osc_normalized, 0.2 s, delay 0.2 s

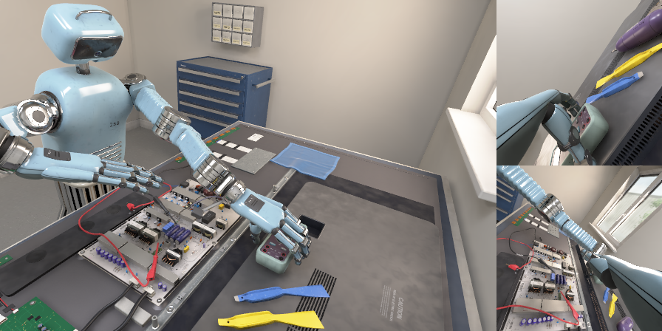R 481 -287 1018, -2 -1 -100, 52 85 -2, 54, tips 58 140 61, 29 205 87, 5 218 92, -20 206 88, -45 176 76. L 821 -77 891, 18 27 -95, -98 13 -15, 104, tips 16 -28 127, 25 -148 128, 7 -149 127, -11 -149 122, -28 -151 106. Camera 955 -578 1395, -37 79 -48, 88 46 8

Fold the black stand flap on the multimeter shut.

[0.000, 0.000, 0.000, 0.000, 0.000, 0.000, -0.01, 0.000, 0.000, 0.000, 0.000, 0.000, 0.000, 0.000, 0.000, 0.000, 0.000, 0.000, 0.000, 0.000, 0.000, 0.000, -0.058, 0.024, 0.213, 0.000, 0.000, 0.000, -0.90, 0.000, 0.000, 0.000, 0.000, 0.000, 0.000, 0.000, 0.000, 0.000, 0.000, 0.000, 0.000, 0.000, 0.000, 0.000]
